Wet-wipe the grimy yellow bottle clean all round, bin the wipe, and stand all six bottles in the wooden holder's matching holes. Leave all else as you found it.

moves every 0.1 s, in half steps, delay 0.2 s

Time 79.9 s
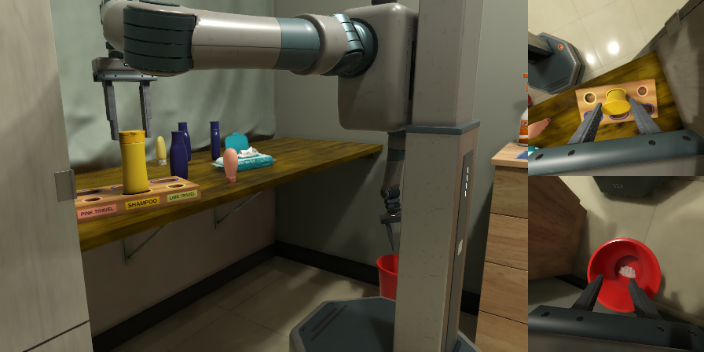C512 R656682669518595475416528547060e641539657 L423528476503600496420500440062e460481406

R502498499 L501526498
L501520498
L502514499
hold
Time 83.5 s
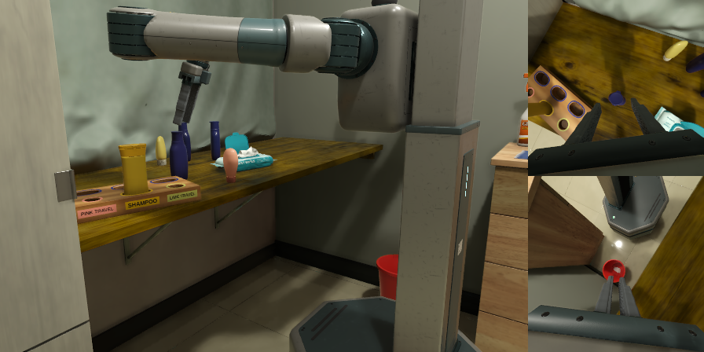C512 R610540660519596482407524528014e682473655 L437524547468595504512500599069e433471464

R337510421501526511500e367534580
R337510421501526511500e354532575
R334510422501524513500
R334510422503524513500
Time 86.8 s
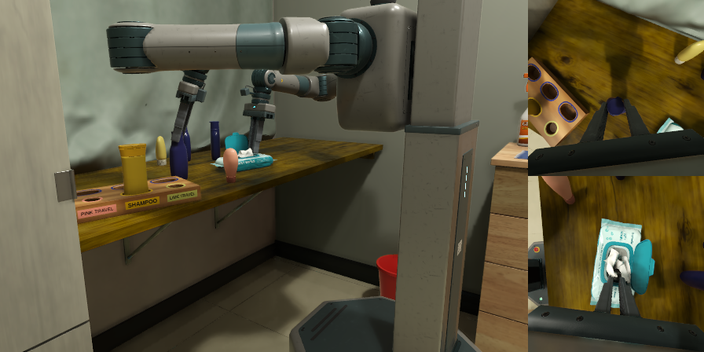C512 R488557602484598487438500578014e562500667 L432537548468595501504500600035e432478465

R483512479 L500504500500500500492
R481504478
R483494479
R485482479
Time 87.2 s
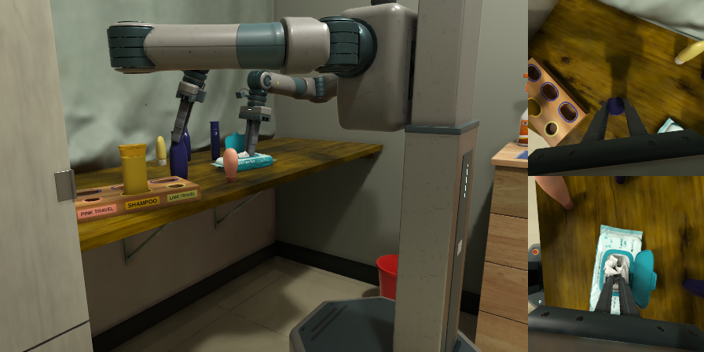C512 R485559599484598487438500578014e558501664 L432537548467595501504500600034e433478466

R491462487
R496444493
R499424498
R500410500
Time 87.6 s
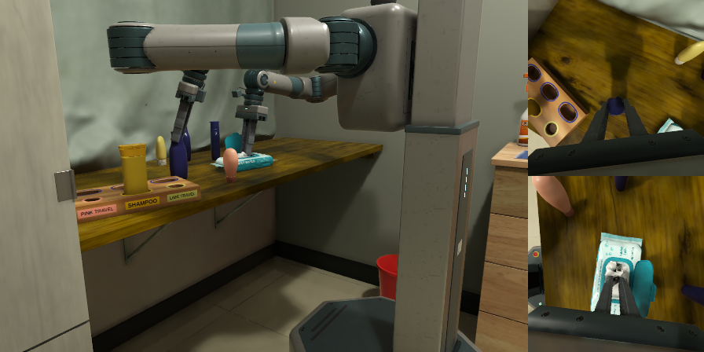C512 R482557595484598487438500578014e554500662 L432537548467595501504500600034e432478466

R500408500
R502418501
R502442501
R502468501
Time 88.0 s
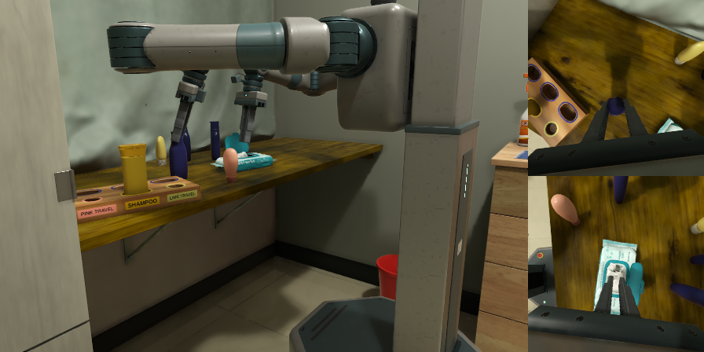C512 R481544595483598487438499578014e552493662 L432537548467595501504500600034e432478466

hold
hold
hold
hold
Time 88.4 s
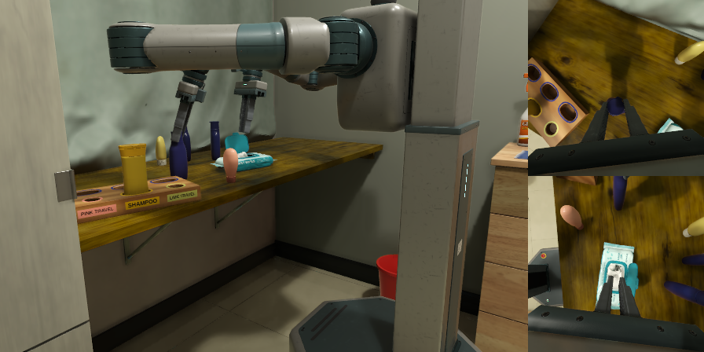C512 R481537595483598487438500578014e551488662 L432537548467595501504500600034e432478466

hold
hold
R504498501
hold
hold
R502498499
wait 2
R493490511503502503486 L499490489500502500500
R481480526506502508500 L494474478500506500500
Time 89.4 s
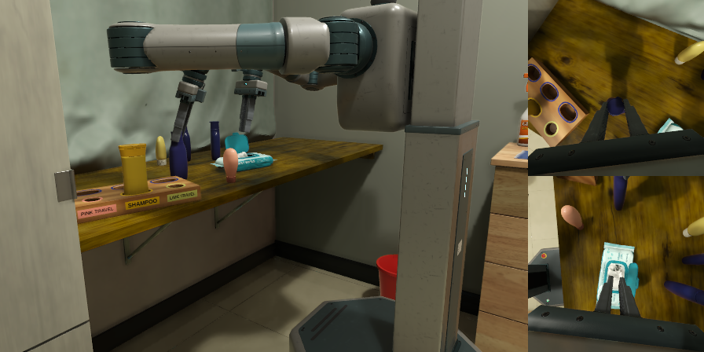C512 R482537595484598487438500578014e552488662 L432537548467595501504500600034e432478466

R461478552513504514500 L485450455500512500500
R446482570520504520500 L475432431500516500500
R439496581523504523500 L464430401500520500500
R439510579523504523500 L454438378500524500500
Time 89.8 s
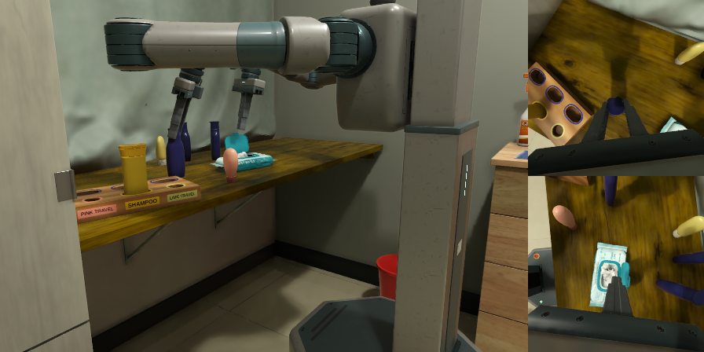C512 R477535600479597492439494579000e552487663 L430533544468595503508500600034e433476461

R455518560518502517500 L448452362500526500500
R471520540513502512500 L445464351500526500500
R486512521 L442470346499526502500
L442476348499526502500
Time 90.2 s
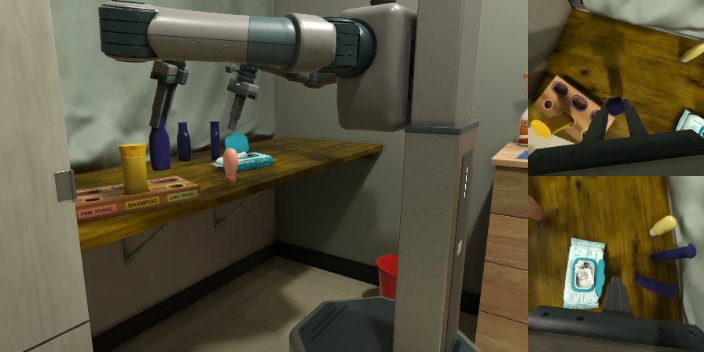C512 R468536612468595503442478578000e553486664 L423524524469595507521499598034e439473439

L448484364498524501500
L458494385498520501500
L472506420
L482514450499508502500
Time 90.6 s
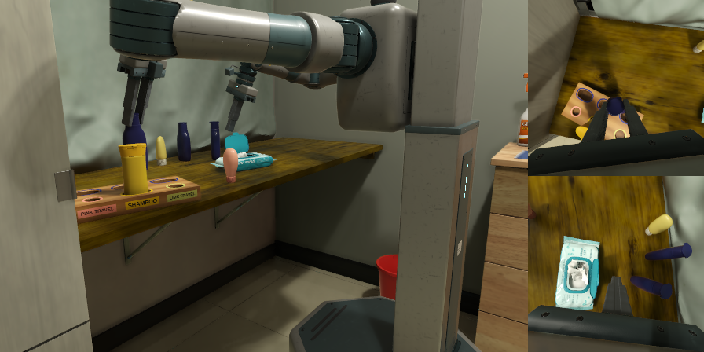C512 R467537613466594505443475578000e554487664 L414521501470595512535499594034e453474414

L492516475
L497514489
hold
hold
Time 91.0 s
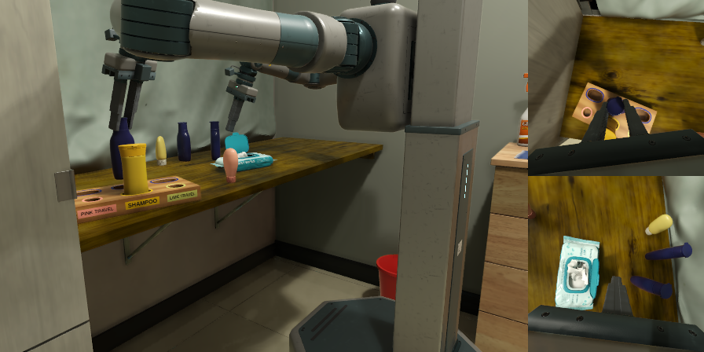C512 R467537614466594505443475578000e554487664 L410523492470594513539500592034e461475406

hold
L504498501
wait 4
L504496501
hold
hold
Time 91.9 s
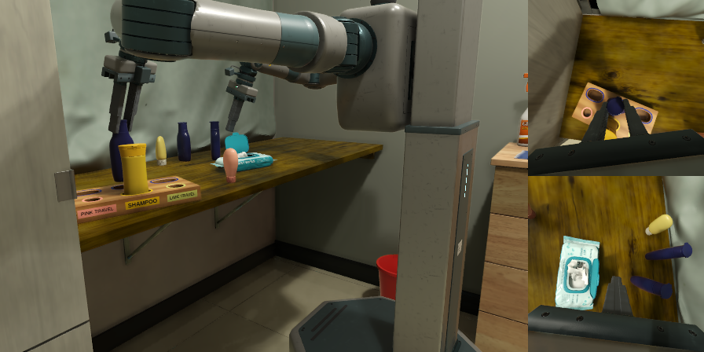C512 R467537613466594505443475578000e554487664 L410524492470594513539500592034e461475405

R505502495 L504500501
R509508490 L504504501
R515520481 L504512499
R521532475 L502520499
R530534465e501518498 L502524499
R539530455 L502528501
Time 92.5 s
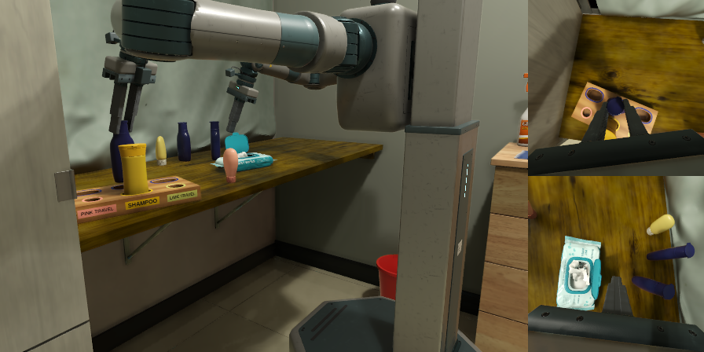C512 R468539612466594505443475578000e554488664 L410525492470594513539500592034e461475405

R548520445 L504530499
R554516438 L504532499
R554518438 L504528501
R551522441500498500500 L502524501
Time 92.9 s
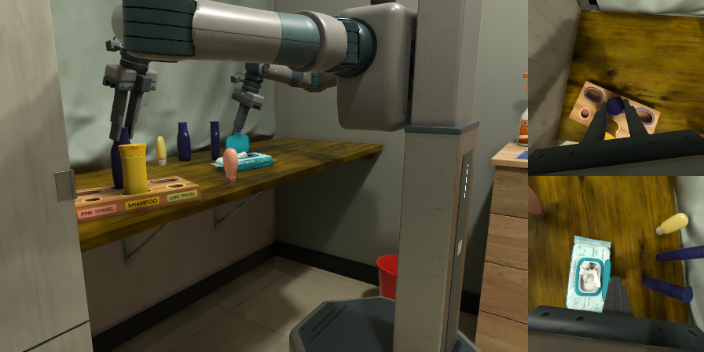C512 R473544606466594505443475578000e554491663 L410530492470594513539500592034e462476405

R545530448 L502518501
R539536457 L502510501
R529540468
R520540479
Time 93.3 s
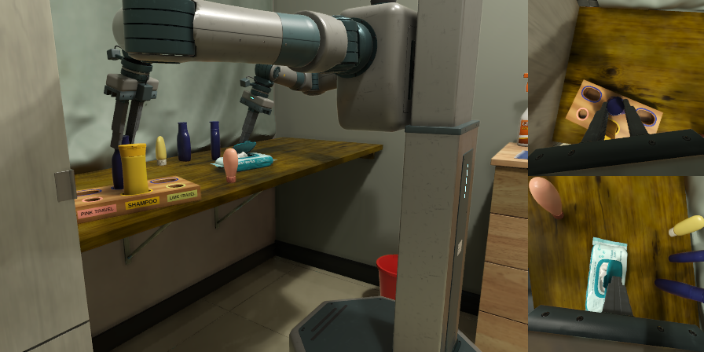C512 R481548596466594505442475578000e552494662 L411534492470594513539500592034e462477404

R514534487
R510532492
R507528496
R505528497
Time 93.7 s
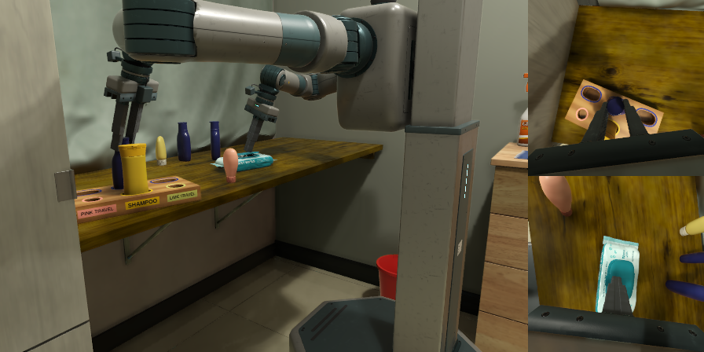C512 R485554592466594505442475578000e551499660 L410535492470594513539500592034e462477404

R504528499
R504530499 L502500501
R504530499
hold
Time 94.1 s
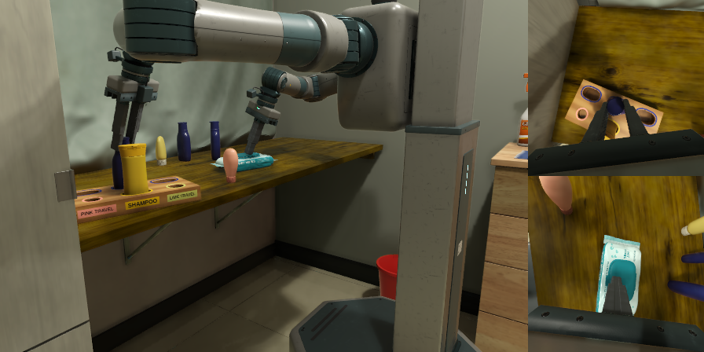C512 R485556591465593506443473577000e552500660 L411535492470594513539500592034e462476404

hold
hold
hold
L499498502
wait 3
R504534499 L499496502498500499520
R504538499
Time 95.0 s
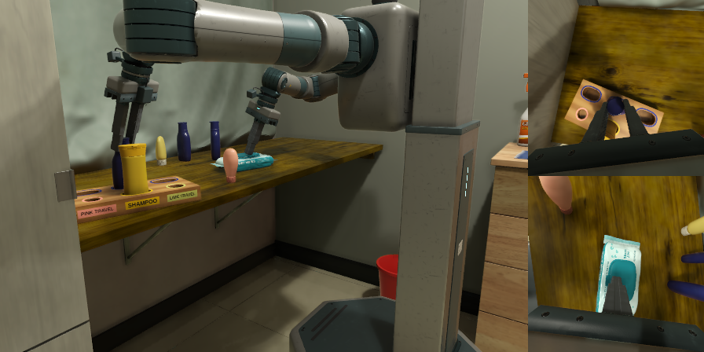C512 R485556591465593506443473577000e552500660 L411535492470594513539500592034e462477404

L502492501
R504538499497500497500 L502486501
L503470503500498500500
L501454511502494499515
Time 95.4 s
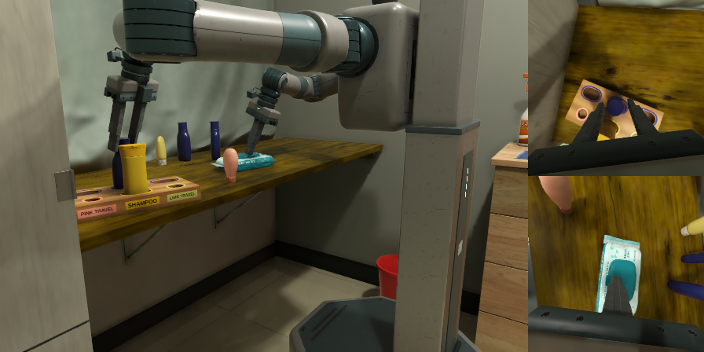C512 R485556591465593506443473577000e552500660 L411535492470595512539501592054e461477405

L496438532503486495500
Re505522497 L485430556507476489500e449482559
L473432592509460482500e427474594
L465438621512448478500e412474626
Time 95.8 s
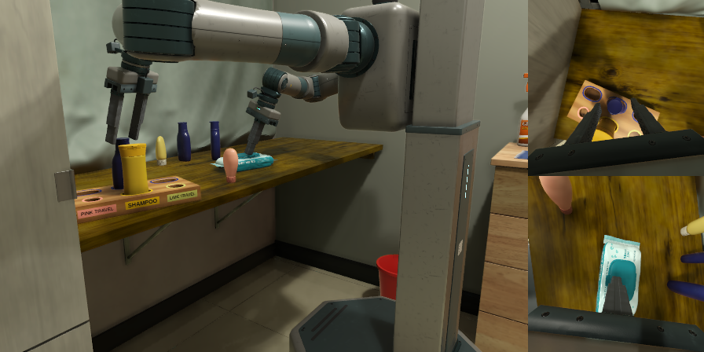C512 R485556591464593507443473577000e552501660 L411529493470595512536499593069e460476406

L469452647515440475500e412474642
L479466662516438473500e420478650
L494480670517436474500e429488657
L505490675517436474500e441494652
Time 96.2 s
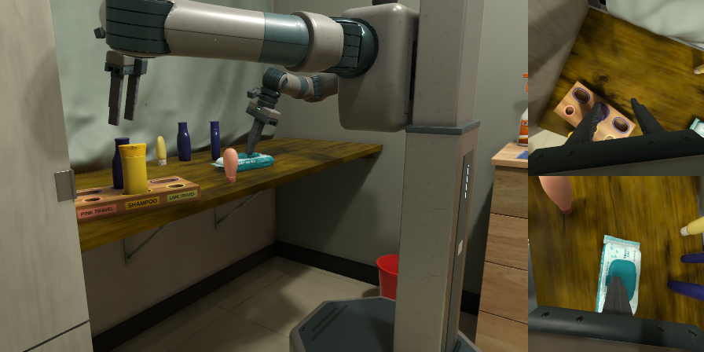C512 R485556591464593506443473577000e552501660 L406519510478597512511490599069e447472424

L512494679517434474500e453494653
L513500682518434472500
L513500682518434472500
L513498684517434474500
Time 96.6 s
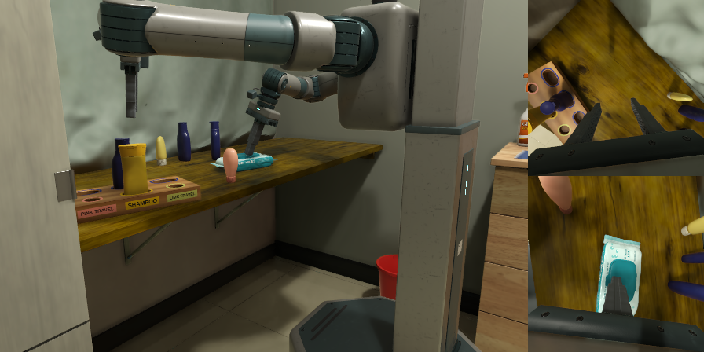C512 R485556591464593506443473577000e552501660 L405516538488598515473482595069e436470449

L517500683517434474500
L522504680517434474500
L528508680519434474500
L535514677519434474500
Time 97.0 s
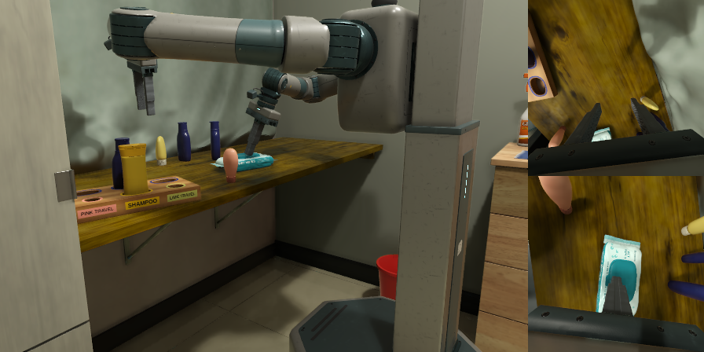C512 R485556591464593506443473577000e551501660 L407516567498598521438482576069e432470474

L539518678519434474500
L542520675517436474500
L542522669517438474500
L540522654516444477500
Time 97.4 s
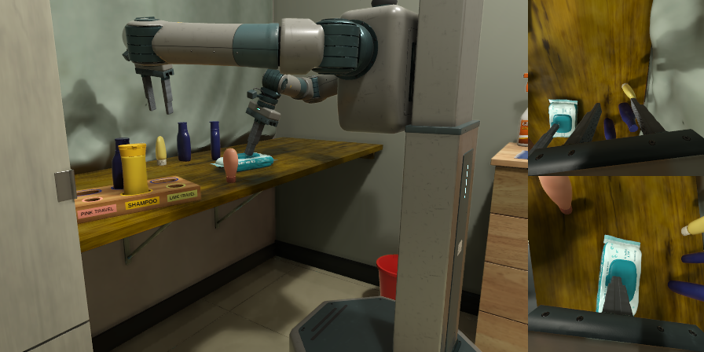C512 R485556591464593506443473577000e551501660 L412518596503595531412487547069e433472496

L531522624513454483500
L521522593511466489500
L512520557508480494500
L504516530505490497500
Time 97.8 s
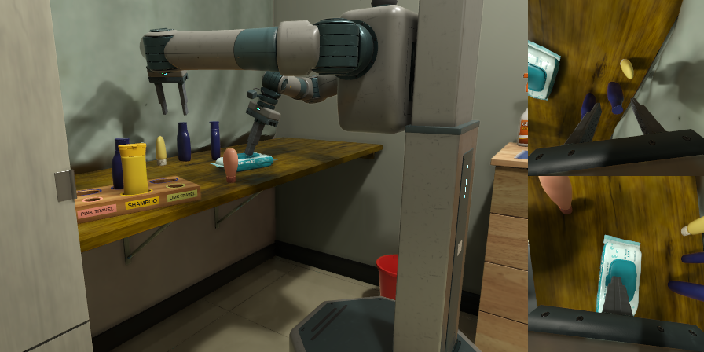C512 R485556591464593506443473577000e551501660 L418522621504592539401498516069e438475514

hold
L500504506
L499502502
hold
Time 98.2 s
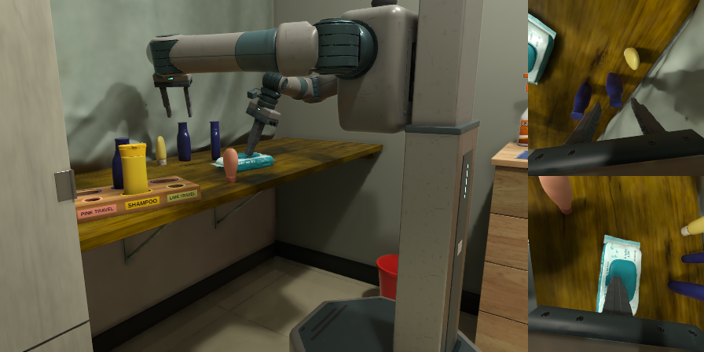C512 R485556591464593506443473577000e551501660 L419524629503590543400501507069e439477519

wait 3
L501502498
L499502498
hold
L500502500
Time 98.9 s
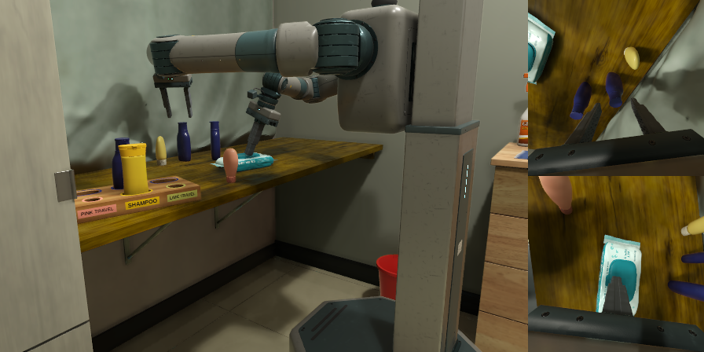C512 R485556591464593506443473577000e551501660 L419525629503590543400500507069e439477519

hold
hold
R504530499 L501508504
R504522499 L502516509
R504508499 L502532515500498500500
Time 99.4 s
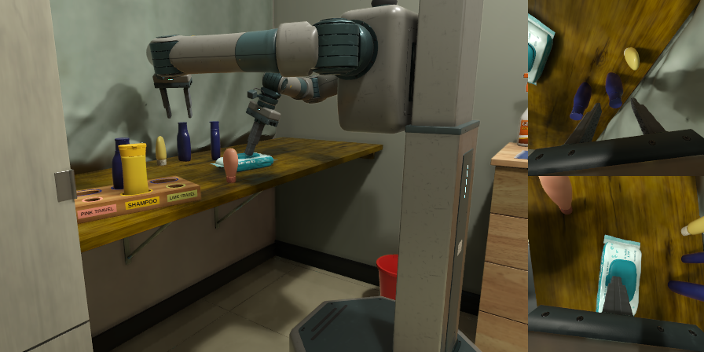C512 R485556591464593506443473577000e551501660 L419525629503590543400500507069e439478519

R504490499 L504546522
R501470502 L504554524499498502500
R498448508498500499540 L506552524
R487426524496502501540 L507540520
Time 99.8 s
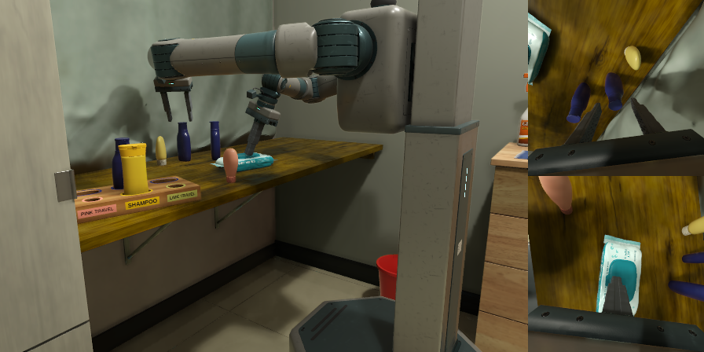C512 R485556591465594506442474578000e551501660 L419529631503590543400501506069e440480521

R476412541492502500540 L505530514500500500460
R461402566486504498540 L502518507500500500460
R449396588482504499530 L501510502500500500460
R438402606479504501500
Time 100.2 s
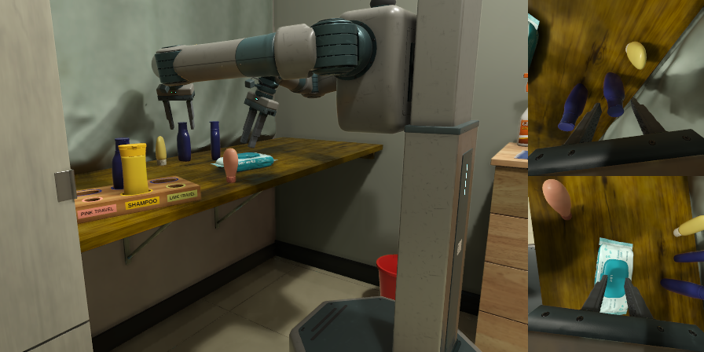C512 R483546595466594504443476578040e552495662 L420537635503591542400500506068e442483524

R431416618477504500500
R423436631477504500500
R420452636477504502500
R422466636479506503500 L502502499500500500490
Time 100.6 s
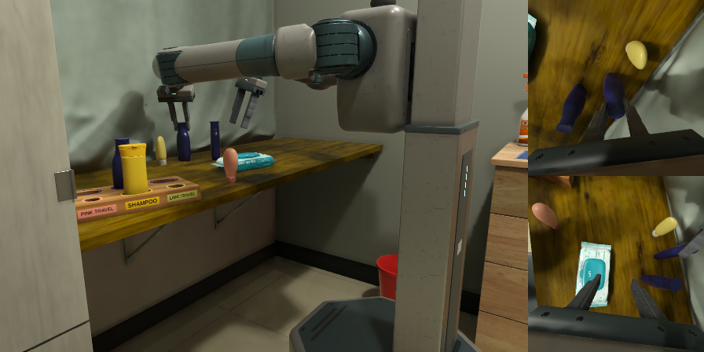C512 R474531610467594494444486582070e559487667 L420538635503590543400500506035e442484525

R426476627483506502500
R440488602487504503500
R452496572491502502500
R471504540
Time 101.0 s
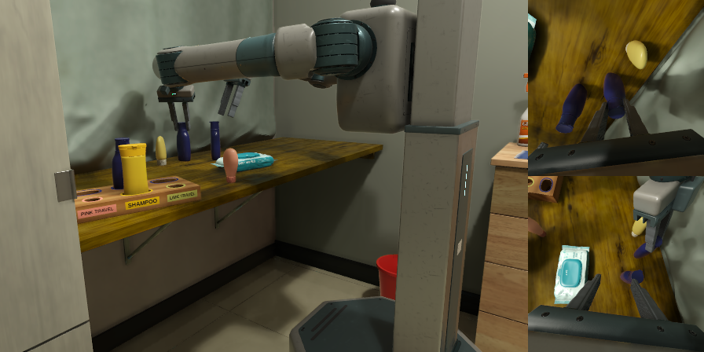C512 R461524632467593483446497584070e561485668 L420538635502591542400500506035e442484525

R483508516
R493508502
hold
hold
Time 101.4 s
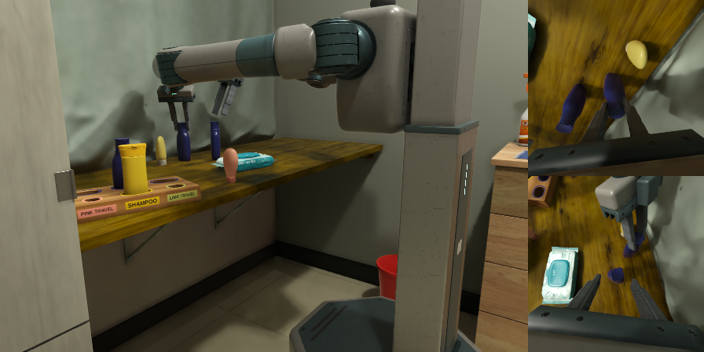C512 R455524641467592479447500585070e558485667 L420538635502590543400500506035e442484525

hold
hold
hold
hold
hold
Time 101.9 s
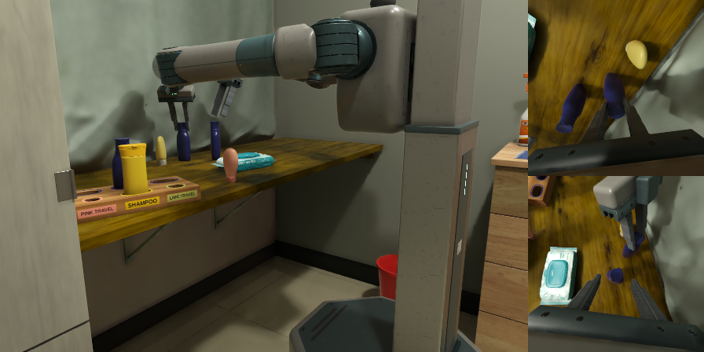C512 R454525641466592479447500585070e558486667 L420538635502590543400500506035e442484525

R501498496
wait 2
R499504498500502500500 L499490496500494500500
R495512495 L498472493500488500500
R490526491 L492440490500480500500
R487536488500502500500 L490410483500470500500
R485544488 L484384473500460500500
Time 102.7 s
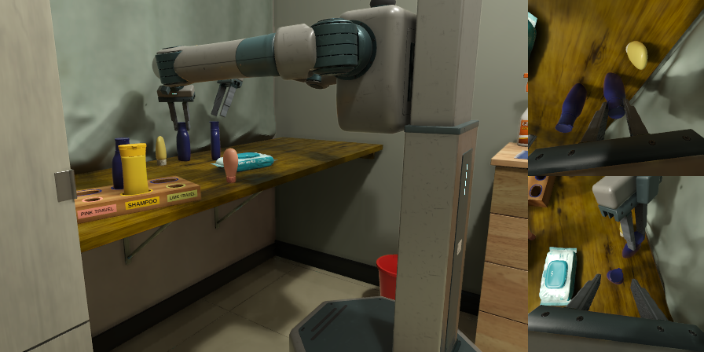C512 R454526641466592479448500585070e558486667 L419537635501591542400500503035e442483524

R483548487 L478368465500454500500
R485544488 L468366450500450500500
R486536490 L460372433500448500500
R492526492 L450382416500446500500
